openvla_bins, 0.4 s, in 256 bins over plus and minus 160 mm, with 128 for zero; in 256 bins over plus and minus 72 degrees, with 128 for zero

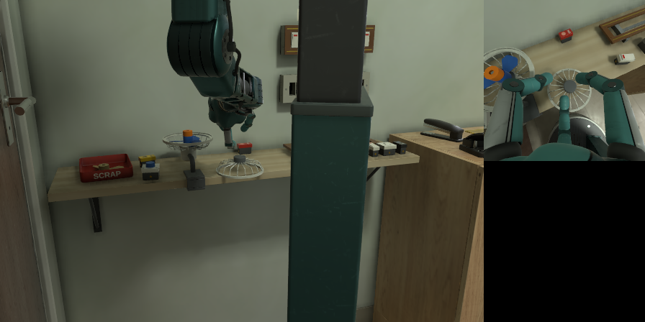R -23 -77 1143, 10 45 89, 81 48 -33, 44, tips 0 -31 153, 26 15 152, -27 15 153. Base. Camera 365, -1 -96 -28

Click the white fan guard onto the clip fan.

137 132 126 136 126 126 76 128 128 128 128 128 128 128 128 128 128 128 128
